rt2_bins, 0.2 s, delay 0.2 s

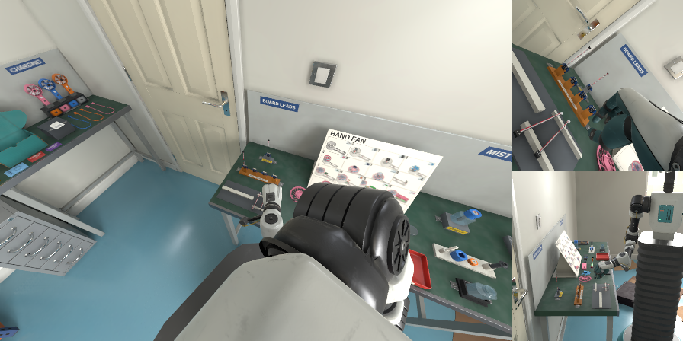R 249 -391 876, 17 -53 -83, 67 -56 49, 2, tips 15 34 124, 16 59 126, 6 43 74, -10 40 66, -21 39 60. Base. Head -48 52. Camera 39 -60 1540, 41 -46 -79, -74 -67 0

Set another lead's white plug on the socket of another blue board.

0 129 129 126 114 141 149 248 128 128 128 128 128 128 128 128 128 128 128 128 128 128 128 128 128 128 128 128
